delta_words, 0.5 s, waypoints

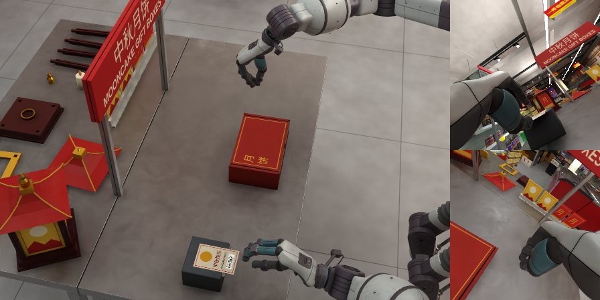R 106 1284 1504, 17 99 -4, -96 17 21, 0, tips 21 50 153, 30 65 154, 6 64 153. L 83 1337 834, -86 47 20, 46 88 -11, 30, tips 22 -32 153, 30 -83 155, 6 -83 154. Base. Camera 2246, 0 74 68, 100 0 0

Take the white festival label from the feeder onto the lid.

R right 0t500503499i500497499m500499500 L left 11 down 12 away 1 tipaway 0 close 4t500497500i500503500m500503500 B500500500
